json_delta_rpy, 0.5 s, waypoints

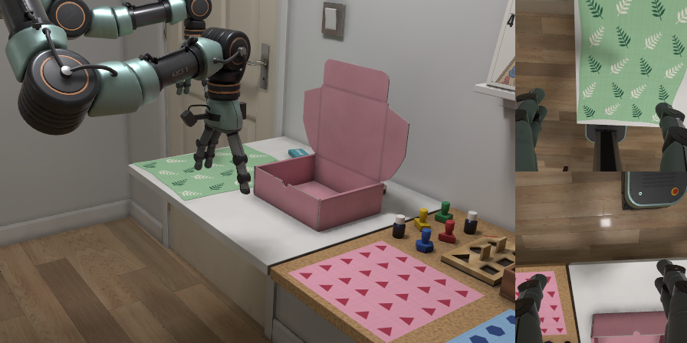R 397 -404 166, 0 0 -100, 0 100 0, 126, tips 0 -75 146, 12 74 147, -12 74 147. L 614 83 193, 0 0 -100, 0 -100 0, 126, tips 0 75 145, 12 -74 147, -12 -74 147. Base. Camera -160 -1287 561, 55 76 -35, 82 -58 3

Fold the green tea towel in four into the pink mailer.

{"right": {"position": {"x": 0.8, "y": -0.8, "z": -0.8}, "rotation": {"roll": 0.0, "pitch": 0.1, "yaw": 0.0}}, "left": {"position": {"x": 0.9, "y": -0.7, "z": -0.7}, "rotation": {"roll": 0.1, "pitch": 0.1, "yaw": 0.0}}, "base": {"forward": -6.0, "left": 39.7, "turn_left": -2.2}}
